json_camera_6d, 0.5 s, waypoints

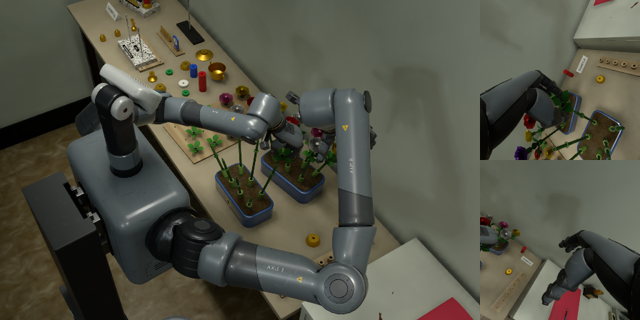R 232 -30 1307, -1 65 76, 83 -42 37, 96, tips 17 -13 122, 29 106 124, 6 107 125, -18 107 121. L 125 -17 1657, -21 49 84, -98 -6 -21, 10, tips 17 -27 123, 25 -63 124, 6 -45 63, -14 -43 56. Base. Camera 2333, 1 -65 -76
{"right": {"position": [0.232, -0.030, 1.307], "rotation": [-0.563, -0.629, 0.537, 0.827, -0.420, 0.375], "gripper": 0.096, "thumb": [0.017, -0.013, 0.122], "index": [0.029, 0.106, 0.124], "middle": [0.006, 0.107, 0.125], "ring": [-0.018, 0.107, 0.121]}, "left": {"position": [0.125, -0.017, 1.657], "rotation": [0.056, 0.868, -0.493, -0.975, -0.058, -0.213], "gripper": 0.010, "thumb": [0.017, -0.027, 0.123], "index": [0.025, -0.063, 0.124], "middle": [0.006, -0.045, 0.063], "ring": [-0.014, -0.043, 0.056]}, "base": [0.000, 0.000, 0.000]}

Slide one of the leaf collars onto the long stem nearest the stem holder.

{"right": {"position": [0.232, -0.029, 1.307], "rotation": [-0.562, -0.630, 0.536, 0.827, -0.420, 0.375], "gripper": 0.096, "thumb": [0.017, -0.013, 0.122], "index": [0.029, 0.106, 0.124], "middle": [0.006, 0.107, 0.125], "ring": [-0.018, 0.107, 0.121]}, "left": {"position": [0.118, -0.003, 1.682], "rotation": [0.059, 0.870, -0.489, -0.974, -0.057, -0.219], "gripper": 0.000, "thumb": [0.018, -0.037, 0.121], "index": [0.024, -0.053, 0.122], "middle": [0.006, -0.045, 0.063], "ring": [-0.013, -0.043, 0.056]}, "base": [0.000, 0.000, 0.000]}
